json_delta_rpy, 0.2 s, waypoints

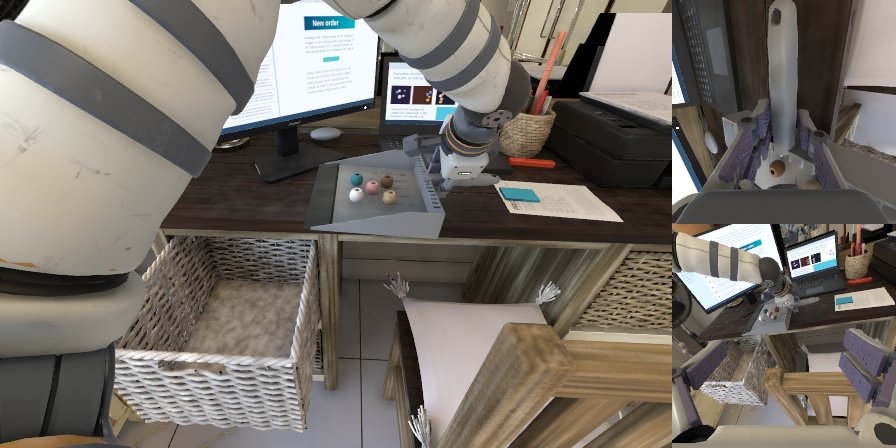R 386 -28 242, 48 83 -29, 77 -56 -30, 120. L 617 298 80, 47 40 -79, -55 -57 -62, 29. Camera 145 65 336, 54 60 -59, 74 -67 0

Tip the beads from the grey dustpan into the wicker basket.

{"right": {"position": {"x": -0.1, "y": -0.1, "z": 0.2}, "rotation": {"roll": -0.1, "pitch": 0.0, "yaw": -0.1}}, "left": {"position": {"x": -56.4, "y": -5.6, "z": -3.0}, "rotation": {"roll": 0.4, "pitch": 2.3, "yaw": 0.6}, "grip": 0.00}}
